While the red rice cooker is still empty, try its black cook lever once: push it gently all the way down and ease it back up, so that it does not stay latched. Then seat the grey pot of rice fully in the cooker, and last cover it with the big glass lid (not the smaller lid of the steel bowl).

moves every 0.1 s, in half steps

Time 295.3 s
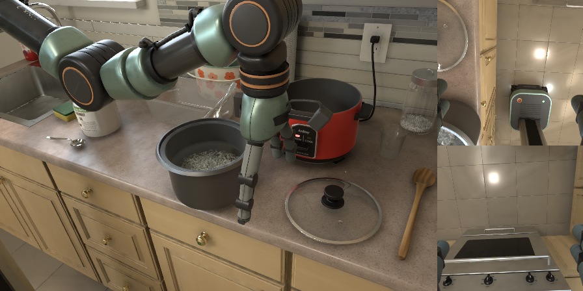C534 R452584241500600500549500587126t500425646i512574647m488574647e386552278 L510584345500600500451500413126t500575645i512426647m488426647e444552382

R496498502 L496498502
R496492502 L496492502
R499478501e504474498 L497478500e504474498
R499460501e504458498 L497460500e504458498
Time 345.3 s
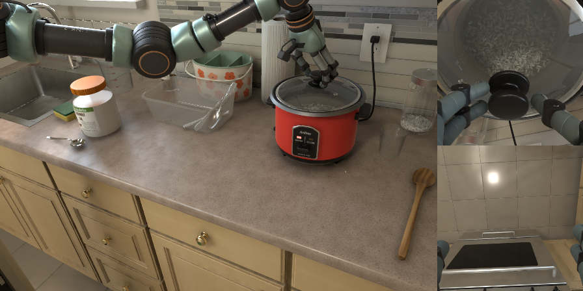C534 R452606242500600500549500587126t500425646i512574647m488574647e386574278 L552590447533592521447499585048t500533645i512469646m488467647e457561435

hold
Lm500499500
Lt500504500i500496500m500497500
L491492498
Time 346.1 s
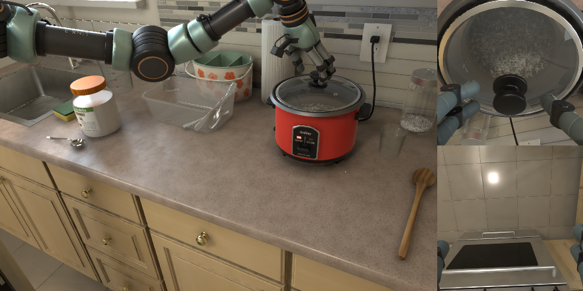C534 R452606242500600500549500587126t500425646i512574647m488574647e386574278 L547585443534592521448500585065t500542645i512460646m488460646e455564436

L453464448504508493500t500504500i500496500m500496500
L446468431504512490500t500506500i500494500m500494500
L443474420506516487500t500503500i500497500m500496500
L444480413508516485500t500506500i500494500m500494500
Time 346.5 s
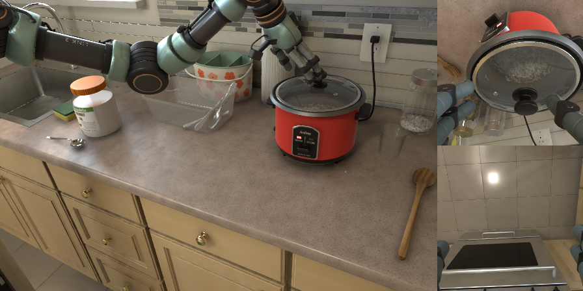C534 R452606242500600500549500587126t500425646i512574647m488574647e386574278 L537580429544587521456500590076t500547645i512454646m488454647e450573439

L446486410506516487500t500503500i500497500m500497500
L451490414505514488500t500505500i500495500m500496500
L457494422505514488500m500497500
L468496442502510491500
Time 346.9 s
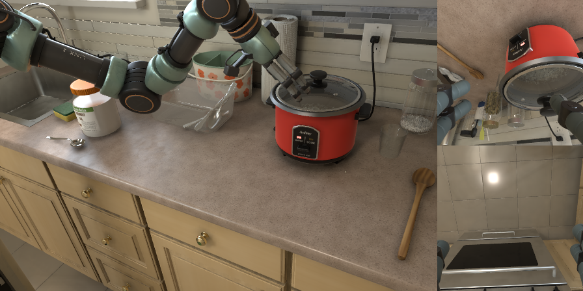C534 R452606241500600500549500587126t500425646i512574647m488574647e386574278 L528578412554582519466500594085t500552645i512450646m488450647e446582433

L476496463502506494500
L488496484
hold
hold
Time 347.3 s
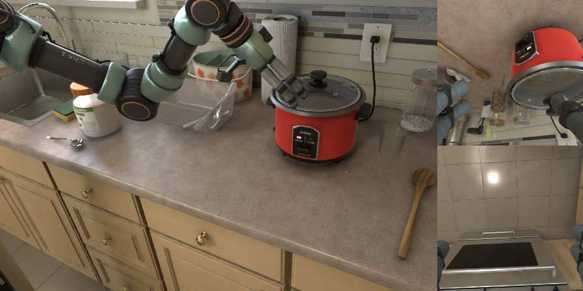C534 R452606242500600500549500587126t500425646i512574647m488574647e386574278 L526578408555581519467500594086t500552645i512449646m488449647e445585429

hold
hold
hold
hold
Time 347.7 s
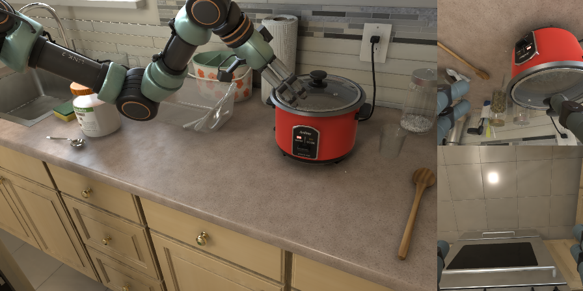C534 R452606242500600500549500587126t500425646i512574647m488574647e386574278 L526578409555581519467500594086t500552645i512449646m488449647e445585429

hold
hold
hold
hold
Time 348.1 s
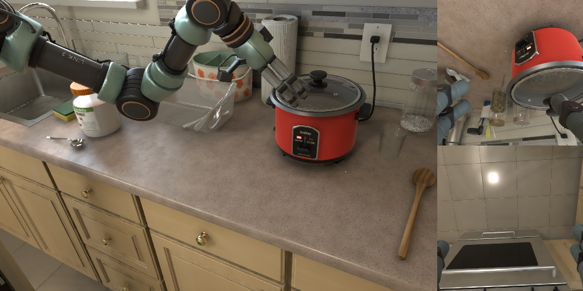C534 R452606242500600500549500587126t500425646i512574647m488574647e386574278 L526578409555581519467500594086t500552645i512449646m488449647e445585429

hold
hold
hold
hold
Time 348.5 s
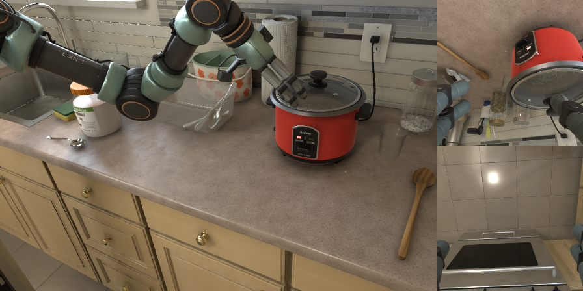C534 R452606242500600500549500587126t500425646i512574647m488574647e386574278 L526578409555581519467500594086t500552645i512449646m488449647e445585429

hold
hold
hold
hold
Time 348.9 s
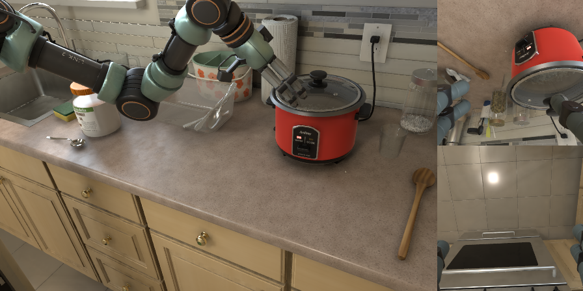C534 R452606242500600500549500587126t500425646i512574647m488574647e386574278 L526578409555581519467500594086t500552645i512449646m488449647e445585429

done
